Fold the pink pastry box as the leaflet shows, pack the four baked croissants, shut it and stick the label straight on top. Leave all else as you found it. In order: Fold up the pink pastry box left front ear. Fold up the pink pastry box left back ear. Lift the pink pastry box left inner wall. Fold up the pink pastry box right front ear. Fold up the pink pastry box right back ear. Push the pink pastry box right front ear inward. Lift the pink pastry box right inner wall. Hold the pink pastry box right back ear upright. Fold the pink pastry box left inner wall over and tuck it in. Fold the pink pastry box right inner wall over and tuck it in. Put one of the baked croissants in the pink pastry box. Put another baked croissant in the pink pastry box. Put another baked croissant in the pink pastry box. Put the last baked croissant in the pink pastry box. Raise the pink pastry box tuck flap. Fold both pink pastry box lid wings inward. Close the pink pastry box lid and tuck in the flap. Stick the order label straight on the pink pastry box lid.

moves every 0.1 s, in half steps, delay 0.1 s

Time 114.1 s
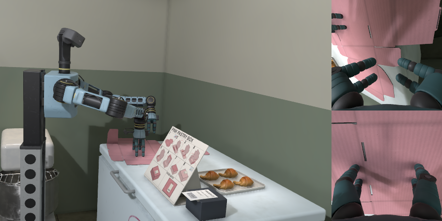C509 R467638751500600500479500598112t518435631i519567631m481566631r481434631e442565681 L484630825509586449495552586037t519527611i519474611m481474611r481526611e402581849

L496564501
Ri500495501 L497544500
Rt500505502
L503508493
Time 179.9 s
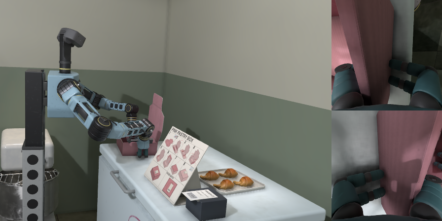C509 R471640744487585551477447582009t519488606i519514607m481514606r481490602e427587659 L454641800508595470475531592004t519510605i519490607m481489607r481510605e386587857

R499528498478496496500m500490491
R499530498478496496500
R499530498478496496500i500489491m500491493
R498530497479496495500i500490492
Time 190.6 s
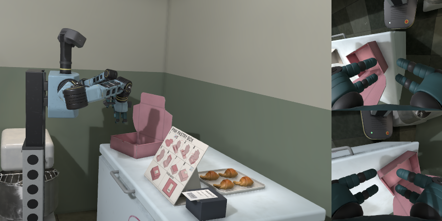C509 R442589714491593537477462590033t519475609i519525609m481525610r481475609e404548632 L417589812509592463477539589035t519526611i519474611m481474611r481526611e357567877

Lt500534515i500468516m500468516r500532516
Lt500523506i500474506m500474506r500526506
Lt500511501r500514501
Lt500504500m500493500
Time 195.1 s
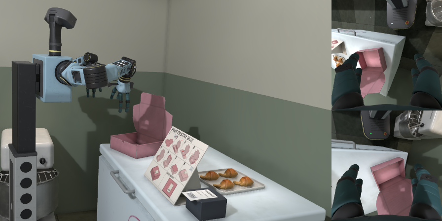C509 R441565713481593532453462580112t519434631i519566631m481566631r481434631e426524624 L390565800519592467453539579111t519566631i519434631m481434631r481566631e317542849

B469453576
B468450580
B467449582
B466447585
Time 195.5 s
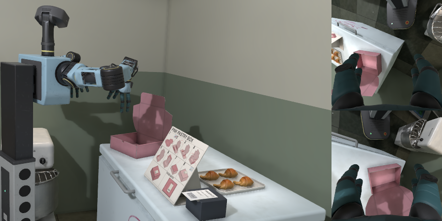C509 R440564712474593527436462567112t519434631i519566631m481566631r481434631e444524621 L371565785527592472437539567111t519566631i519434631m481434631r481566631e290542817

B466446586
B465445588
B465445588
B465445589
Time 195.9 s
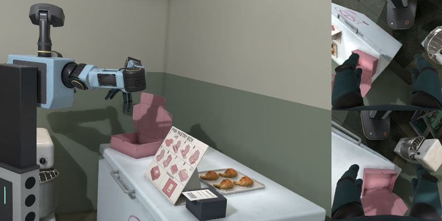C509 R440564710468593520421462549112t519434631i519566631m481566631r481434631e467524623 L355565763533592479422539549111t519566631i519434631m481434631r481566631e268542775

B465446588
B465447586
B466448584
B467449582
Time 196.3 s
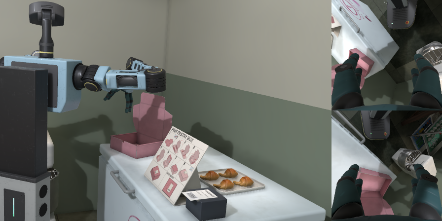C509 R440564708464593511412462528112t519434631i519566631m481566631r481434631e488524631 L344565738537592488412539528111t519566631i519434631m481434631r481566631e258542728

R502500499 B469451579
B470453575
B471456571
B472459567
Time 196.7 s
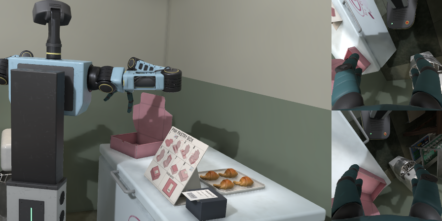C509 R441565707462593503408462507112t519434631i519566631m481566631r481434631e505524642 L341565715538592497408539508111t519566631i519434631m481434631r481566631e259542684

B475463562
B477466556
B479470549
B481473543
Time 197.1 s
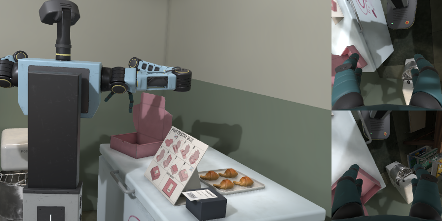C509 R442565705462593496408462489112t519434631i519566631m481566631r481434631e518524656 L342565694538592504408539490111t519566631i519434631m481434631r481566631e268542644

B484478537
B487482531
B490486523
B493490516
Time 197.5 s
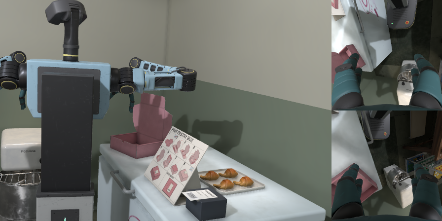C509 R443565705463592493409462482112t519434631i519566631m481566631r481434631e522524662 L344565685538592507409538482111t519566631i519434631m481434631r481566631e274542630

B497495508
hold
hold
hold
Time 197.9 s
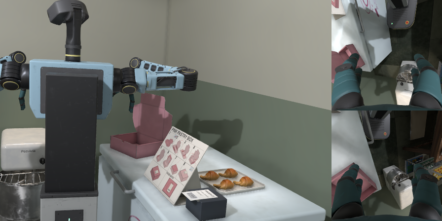C509 R443565705463593492410462480112t519434631i519566631m481566631r481434631e523524664 L344565684538592508410538480111t519566631i519434631m481434631r481566631e277542625

hold
hold
hold
hold
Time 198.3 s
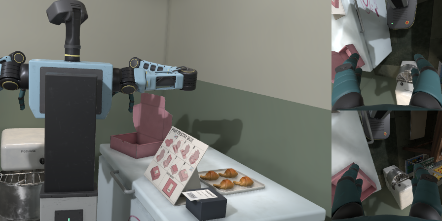C509 R442564705463593492410462480112t519434631i519566631m481566631r481434631e523524664 L344565684538592508410539480111t519566631i519434631m481434631r481566631e276542625

hold
hold
R552512497498512497500t500512500i500488500m500488500r500512500
R604526497498522494500
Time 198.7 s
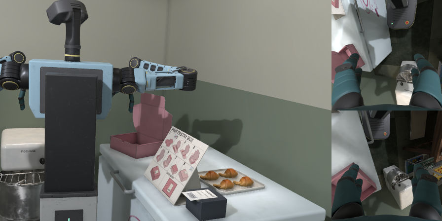C509 R443565705463593492409462481112t519436632i519564632m481565632r481436632e524523663 L344565684538592508410539480111t519566631i519434631m481434631r481566631e276542625

R647538496496532491500t500511499
R661540495496536491500t500510499i500491499m500490499r500509499
R663540497495538489500t500511499i500490499m500490499r500510499
R664542498496536488500t500512500i500489499m500489499r500510499
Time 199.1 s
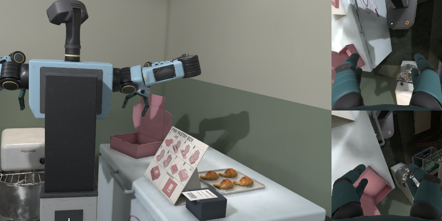C509 R465571705465594495406465497086t519449631i519552631m481552631r481448632e524508646 L344565683538592508410539480111t519566631i519434631m481434631r481566631e276542625

R663542501495536486500t500513500i500489500m500489500r500511500
R664542498495536486500t500512500i500488500m500488500r500512500
R663542497493536487500t500505500i500489500m500489500r500511500
R664544495493536487500t500504500i500495500m500495500r500505500
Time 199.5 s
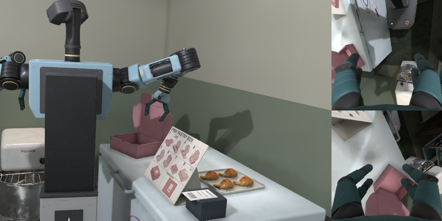C509 R491578706470595499406471517058t519464631i519539631m481539631r481461631e521502635 L344565684538592508410539480111t519566631i519434631m481434631r481566631e277542626

R663544497493536487500i500496500m500495500r500504500
R661544495495536486500t500506499i500494499m500494499r500506499
R660546486495538486500t500501500i500498500m500498500r500502500
R658548473495538486500t500505500i500492499m500493499r500508499
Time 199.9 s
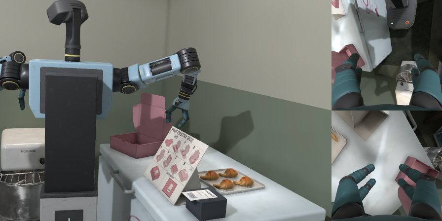C509 R518585705476597502410477537048t519468630i519533631m481533631r481467631e521502634 L344565684538592508410539480111t519566631i519434631m481434631r481566631e277542626

R648550448493540487500t500498501i500501501m500501501r500499501
R633552424493540487500r500499500
R614552398492542486500
R596552377494540485500i500502500
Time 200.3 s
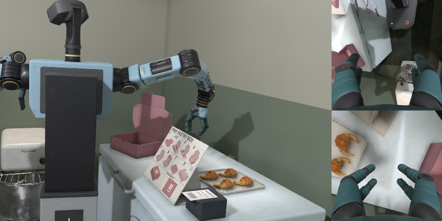C509 R545594695483598504421484559049t519467631i519532631m481532631r481468631e521504633 L344565684538592508410539480111t519566631i519434631m481434631r481566631e277542625

R580550364493538487500r500499500
R571548355493536487500
R566546352495536489500
R566546352495536489500
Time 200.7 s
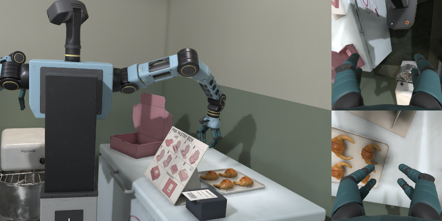C509 R556602675489599504433490573050t519467631i519533631m481533632r481467631e520503627 L344565684538592508410539480111t519566631i519434631m481434631r481566631e277542626

R565546350495536489500e493510466
R564548353492536489500
R564548353492536489500
R560544361493536490500
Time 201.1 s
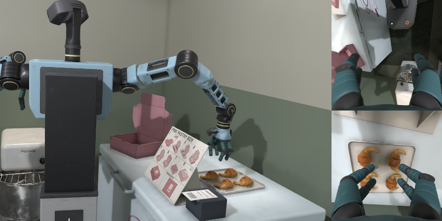C509 R567610651496600502449496586050t519467631i519533631m481533632r481467631e519505621 L344565683538592508410539480111t519566631i519434631m481434631r481566631e277542626

R543530398494526492500
R524516444
R509504481498504497500
R500500497
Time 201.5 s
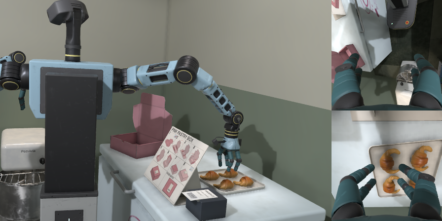C509 R574615635499600500461500592050t519467631i519533631m481533632r481467631e519510616 L344565683538592508410538480111t519566631i519434631m481434631r481566631e277542626

hold
hold
hold
hold
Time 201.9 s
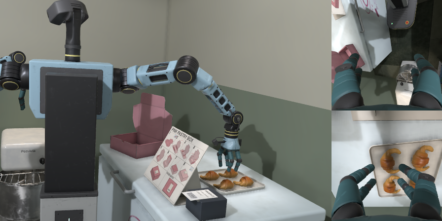C509 R574615635500600500461500592050t519467631i519533631m481533632r481467631e519510616 L344565683538592508410538480111t519566631i519434631m481434631r481566631e277542626

R498500504
hold
hold
hold
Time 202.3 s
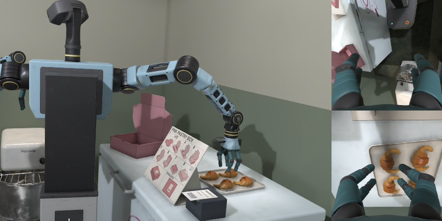C509 R574615635500600500461500592050t519467631i519533631m481533632r481467631e519510617 L344565683538592508410538480111t519566631i519434631m481434631r481566631e277542626

hold
R500532500
R500566500
R501594502
R501600502
